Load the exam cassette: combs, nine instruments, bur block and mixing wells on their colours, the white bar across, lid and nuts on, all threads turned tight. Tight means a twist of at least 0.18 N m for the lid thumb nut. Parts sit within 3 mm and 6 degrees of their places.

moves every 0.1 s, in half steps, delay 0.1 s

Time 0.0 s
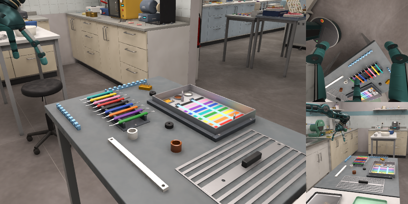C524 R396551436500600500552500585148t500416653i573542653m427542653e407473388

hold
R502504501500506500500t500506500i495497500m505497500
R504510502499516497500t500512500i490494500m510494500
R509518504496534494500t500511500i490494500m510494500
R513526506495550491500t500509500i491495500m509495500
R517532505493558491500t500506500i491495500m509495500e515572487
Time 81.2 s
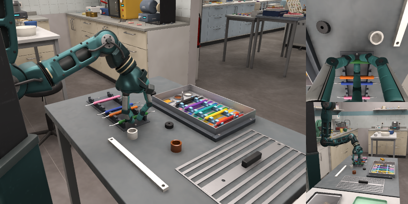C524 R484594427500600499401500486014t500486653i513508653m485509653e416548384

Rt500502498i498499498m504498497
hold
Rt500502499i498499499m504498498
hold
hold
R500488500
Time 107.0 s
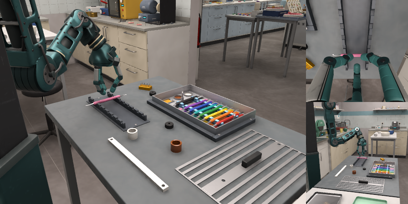C524 R457586463500600500401500487023t500481653i517510653m483510652e427549399

R499534502
R500532500
R500526500
R501518498
R500512500
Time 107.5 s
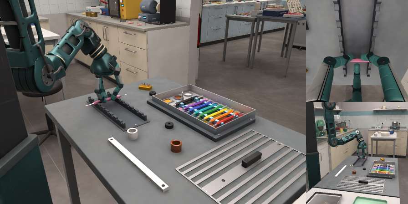C524 R457594463500600500401500486023t500481653i517510653m483510652e426549397

R500506500
hold
hold
Rt500506500i495497500m504498500
R500500500
Rt500506500m504498500
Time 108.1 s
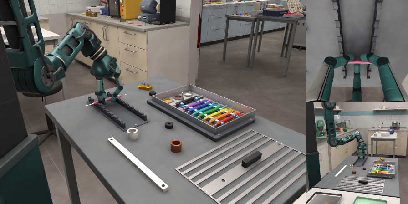C524 R457594463500600500401500486016t500485653i514508653m485509653e426549397

Rt500501500
Rt500503498i497498498m504498498
hold
Rt500504498i496498498m505497498
Rt500504499
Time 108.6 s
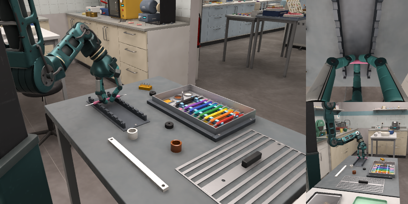C524 R457594463500600500401500486013t500486652i512507652m486508653e426549397

hold
Ri497498499
hold
R500494500
R500482500
R502464501
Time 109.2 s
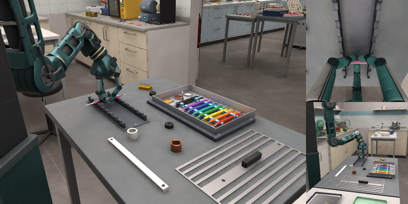C524 R457593463500600500401500486012t500487652i511506652m485508653e426549397

R506442501
R524438500500504500500
R554450497500506500500
R580470498497508501500
R599486497498508499500
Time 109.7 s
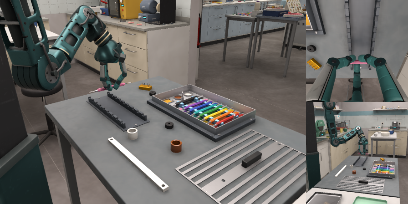C524 R466580462500600500401500490012t500487652i511506652m485508653e429548403

R608498497500506500500
R610500493500506500500
R609500495
R609500495
R609500495501498498500
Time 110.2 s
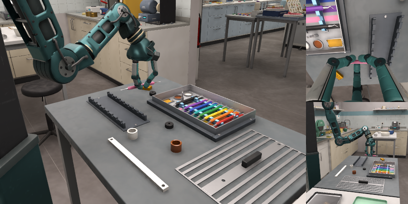C524 R495580461499600499400499494012t500488652i511506652m485508653e440546411

R609500495
R610500498501496498500
R608500497501494498500
R605502495501492498500
R594510495501492498500
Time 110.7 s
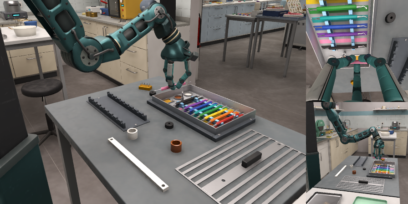C524 R523580459499600500401499489011t500488652i511506652m485508653e457539417

R571524498
R542540499501496498500
R518546499
R504540502
R499526502
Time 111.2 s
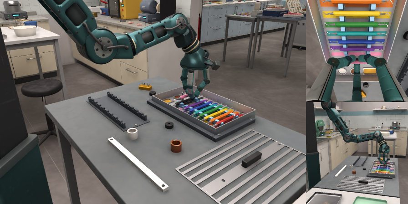C524 R534589459499600500401499486011t500488652i511506652m485508653e463536418

hold
R500502500
R500500500
hold
R500504500
R500510500499500497500
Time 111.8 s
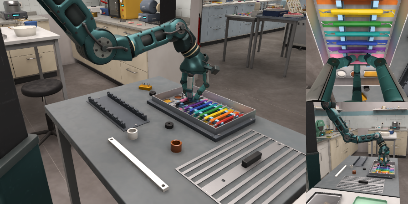C524 R534591459500600500401500486011t500488652i511506652m485508653e462536418

R500514500
R500514500
R500510500
R500506500
R500504500t500501500i499499500m503499499
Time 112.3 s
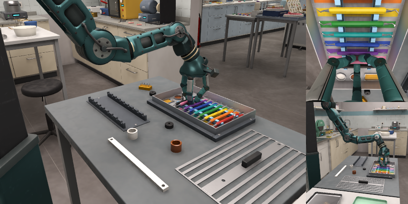C524 R534594459501600499401501486011t500488652i511506652m485508653e462536418

Rt500501500i500500501m500500501
Rt500499500i501501500m499501500
Rt500498500i502501500m498501500
Rt500497500i503502500m497502500
Rt500496500i503502500m496502500
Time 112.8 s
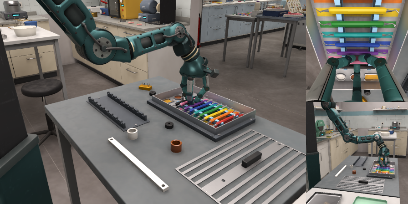C524 R534594459501600500401501486013t500486652i512507652m485509653e462536418

Rt500494500i505503500m495503500
Ri505503500m494504500
Rt500494501i505503501m493504502
Ri504503501m493504502
Rt500495502m492504503
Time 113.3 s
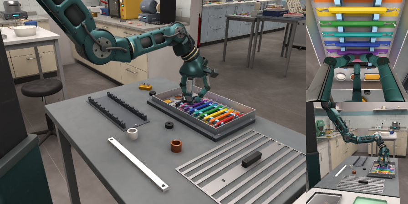C524 R534594459501600500401501486019t500483651i516509651m484509651e462536418

R500500500m492505503
R500498500t500498501i502501501m498501501
R500498500t500501500i499499500m501499500
R500498500m502499499
Ri497499499
Rt500498501i501500501m499500501
Rt500497501
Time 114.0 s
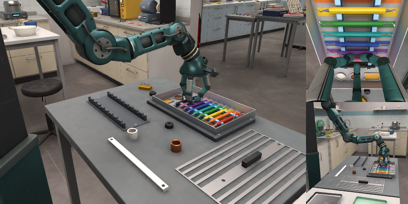C524 R534594459501600500401501486020t500482652i516509652m483510652e462536418

hold
R500492500
R501480498
R499460502
R492442508
R475440526t500495500i505503500m496502500
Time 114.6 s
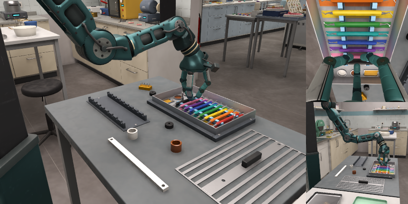C524 R533586459501600500401501486022t500481652i516509652m483510653e462536419

R452458549
R434478567
R423492578
R419500580
R421502581
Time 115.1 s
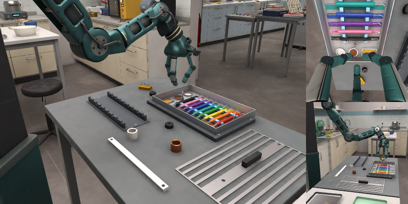C524 R517580476501600499401501486032t500476652i521512652m479512653e456536426

R421500581
R419500580
R419502580
R422502579501500503500
R434512567
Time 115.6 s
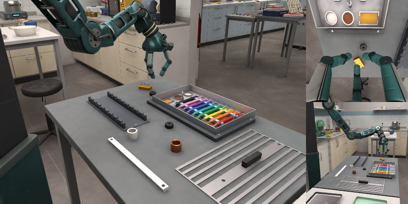C524 R496580497501600499401501486032t500476652i521512652m479512653e449532437

R452530549
R473540527
R489538510
R497526503
R500512500
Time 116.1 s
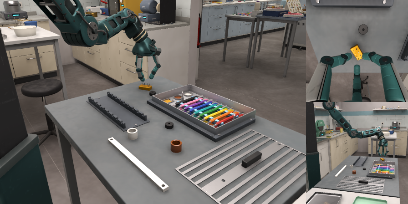C524 R489589505500600500401500486032t500476652i521512652m479512653e446530442

hold
hold
R502508501500498500500
R504518502
R504522502500498500500
R502518501
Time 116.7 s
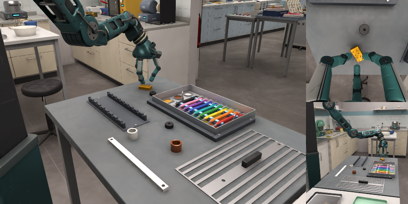C524 R490591505500600500401500485032t500476652i521512652m479512653e447530442

R500514500
R500510500
hold
hold
hold
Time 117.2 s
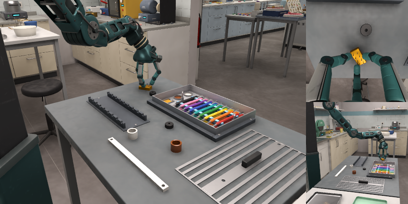C524 R490594505500600500401500485032t500476652i521512652m479512653e447530442

Rt500505500i495497500m505497500
Ri491495500
Rt500505500i494497500
Rt500505500i495497500m505497500
Rt500501499i498499499m502499499
Rt500504498i493496497m506496497
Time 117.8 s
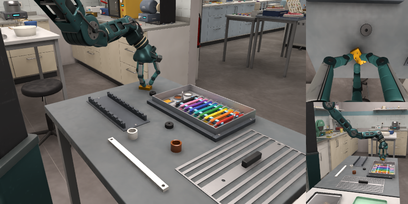C524 R490594505500600500401500485020t500482653i516509653m484509653e447530442

Ri493496496
Rt500505498m506496497
Ri493496497
hold
Rt500503499
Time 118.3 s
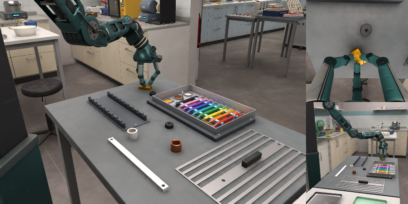C524 R490594505500600500401500485018t500483652i516509653m486508652e447530442

R500494500
R500482500
R500462500
R500440500
R501434498500508500500
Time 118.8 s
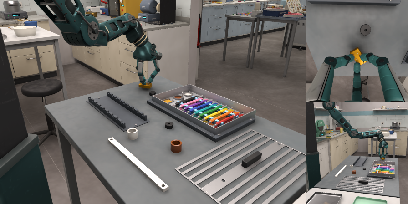C524 R490589505500600500401500485017t500483652i516509653m486508652e447530442

R502440496500520500500
R504456491504536500500
R506472487508550497500
R508484482518564495500
R509490480529572493500
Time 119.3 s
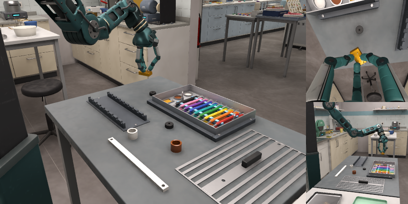C524 R491577503502600504401501514017t500483652i516509653m486508652e447529442

R509496475538578493500
R509500475544578495500
R509502475546576498500
R508502477551574503500
R510502478551574509500
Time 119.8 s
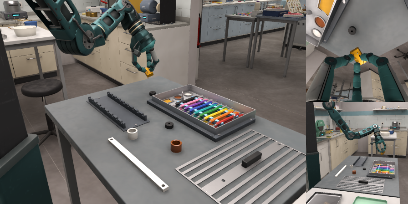C524 R493576498520592534432488572017t500483652i516509653m486508652e443537431

R510502476550574515500
R510500476550572522500
R512500477549570528500
R512500477547568533500
R512500477542568538500
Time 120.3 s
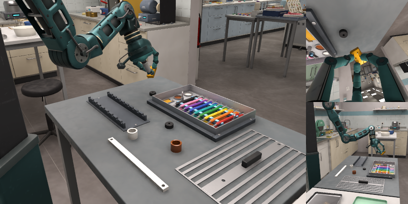C524 R496576492535576554492444583017t500484652i516509653m486508652e443542421

R512500477540568544500
R511500479538568547500
R511502479536566548500
R512500477533566549500
R512498477530566552500
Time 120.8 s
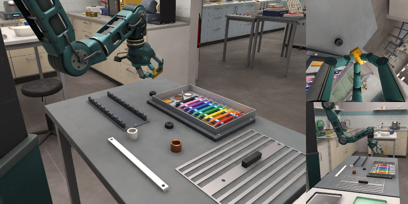C524 R500576487540572557559432544017t500484652i516509653m486508652e446544414

R511498479524566556500
R513498480520568559500
R513498480517568557500
R512498481510570557500
R512498481504570556500
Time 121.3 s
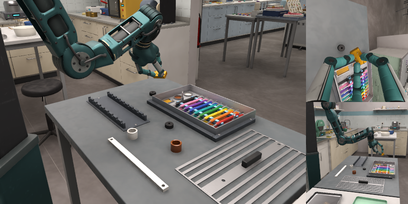C524 R503576481535580548594469484017t500484652i516509653m486508652e450543411

R512498481498572556500
R512500481491572555500
R513498484486572553500
R513498484480574550500
R512498483478576545500
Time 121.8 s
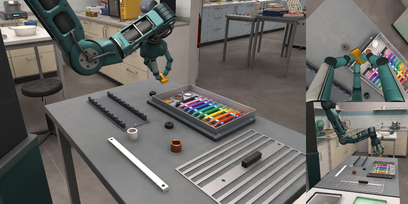C524 R506576476515596525569508428017t500484652i516509653m486508652e457540413

R512500481478580541500
R511502479481584533500
R511502479488588523500
R509508480493582512500
R507514483497568507500
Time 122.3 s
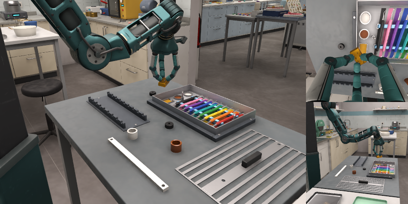C524 R508576470496600507499507400017t500484652i516509653m486508652e457540413

R504524486498552504500
R504536491499538502500
R502540494497524501500
R502538496
R501526498500504500500
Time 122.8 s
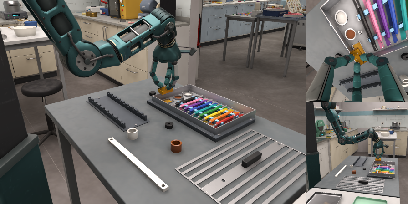C524 R509584467495600507463504407017t500484652i516509653m486508652e453542411

R500512500
hold
hold
R498510504496500498500
R498520506492500499500
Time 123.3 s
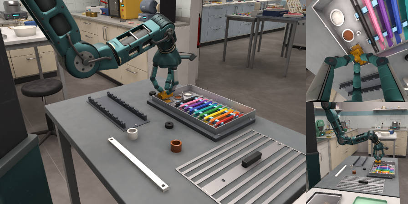C524 R510587467495600507462504408017t500484652i516509653m486508652e452543411

R498522504
R499518502
R498514499
R498510499
R501506498
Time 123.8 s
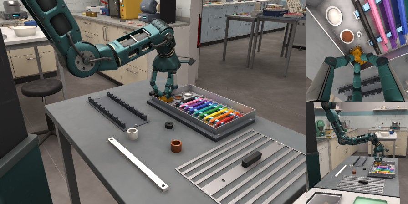C524 R509592468495600503462501408017t500484652i516509653m486508652e452543411

hold
R503502499
R500504500
R500504500
R498506499
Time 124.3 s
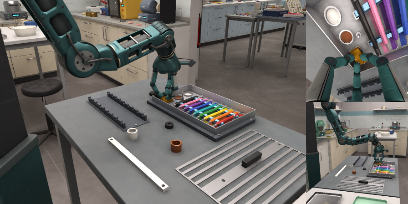C524 R509592468496600504462502408017t500484651i516509653m487508651e452543411

hold
R498506499497500501500
hold
hold
R499498497504500502500
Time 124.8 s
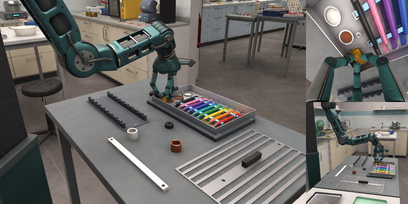C524 R510593468496600503462501408016t500484651i517510653m487507651e452543411

R500492496506500501500
R501486498506498501500
R500484500
R500482500499500502500
R500480500
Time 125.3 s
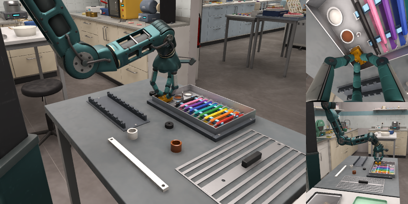C524 R509590467495600507462505407017t500484651i517510653m487507651e452543410

R500482500
R500488500
R500494500
R500496500
R500498500
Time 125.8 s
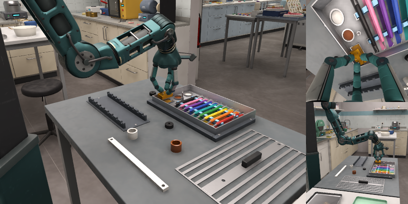C524 R509587467494600506462504408017t500484651i517510653m487507651e453543411

hold
R499502502498500499500
R498510504491502496500
R497518507483504493500
R498520506487502494500
